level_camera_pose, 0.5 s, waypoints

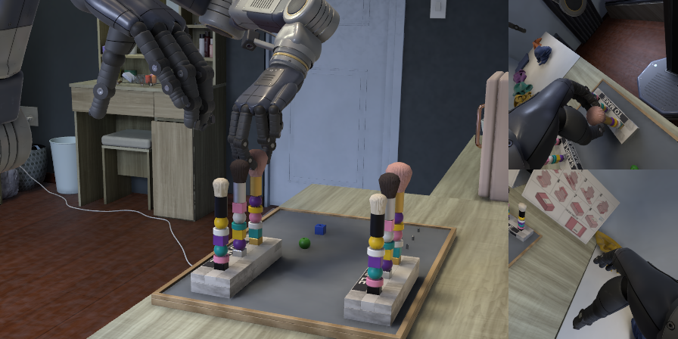R -101 100 704, 0 100 0, 92 0 -38, 96, tips 15 -12 123, 21 106 124, 4 106 125, -13 107 122, -28 104 102. L 4 223 1073, 0 100 0, 64 0 76, 26, tips 16 -26 124, 24 -67 125, 6 -66 126, -10 -43 56, -22 -42 51. Base. Camera 1198, 0 22 98, 100 -1 0
R475525426500600500592500462096t500500500i500500500m500500500r500500500l500500500 L501556518500600500564500576026t500500500i500500500m500500500r500500500l500500500 B500500500

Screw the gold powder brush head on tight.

L501555518500600500594500535011t501486496i499506498m500506498r500499500
